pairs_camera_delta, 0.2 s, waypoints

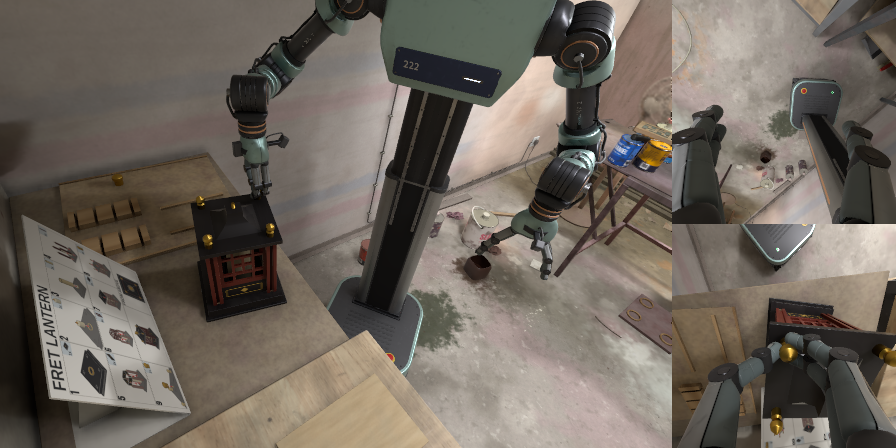R -192 -82 914, -8 78 62, 52 56 -64, 2, tips 0 -10 144, 12 9 146, -12 10 146. L 416 86 892, -11 74 67, -93 -32 20, 126, tips 0 75 145, 12 -74 147, -12 -74 147. Base. Camera 1669, 11 -74 -67

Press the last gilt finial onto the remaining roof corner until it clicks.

R: position x=+0 y=+3 z=+2 rotation rx=+0.1 ry=-0.1 rz=+0.1 grip=-2 thumb thumb_x=+0 thumb_y=-1 thumb_z=+0 index index_x=+0 index_y=+1 index_z=+0 middle middle_x=+0 middle_y=+1 middle_z=+0 | L: position x=+0 y=+0 z=+0 | base forward=+0 left=+0 turn_left=+0.0
